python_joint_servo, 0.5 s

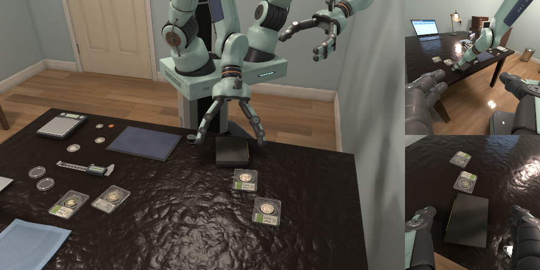R joints -35 31 -41 127 69 -25 48, 622 -332 51, 57 -34 -75, -40 -91 10, 152, tips 0 -91 177, 15 91 178, -15 91 178. L joints -10 16 -7 120 46 65 -48, 508 -2 239, 10 -91 -40, -98 -15 11, 116, tips 0 70 177, 15 -69 178, -15 -69 178. Torso joints 359. Camera 1291 -774 590, -74 39 -55, 47 88 -1
right.servo_j([-0.612, 0.539, -0.721, 2.222, 1.212, -0.430, 0.838])
right.gripper.move(0.152)
right.move_thumb(0.000, -0.091, 0.177)
right.move_index(0.015, 0.091, 0.178)
right.move_middle(-0.015, 0.091, 0.178)
left.servo_j([-0.169, 0.287, -0.126, 2.098, 0.811, 1.130, -0.831])
left.gripper.move(0.116)
left.move_thumb(0.000, 0.070, 0.177)
left.move_index(0.015, -0.069, 0.178)
left.move_middle(-0.015, -0.069, 0.178)
torso.move(0.359)

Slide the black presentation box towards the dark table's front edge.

right.servo_j([-0.400, 0.270, -0.585, 2.346, 0.727, -0.409, 0.918])
right.move_index(0.015, 0.090, 0.178)
right.move_middle(-0.015, 0.090, 0.178)
left.servo_j([-0.244, 0.525, -0.062, 1.859, 0.663, 1.186, -0.785])
left.move_thumb(0.000, 0.070, 0.176)
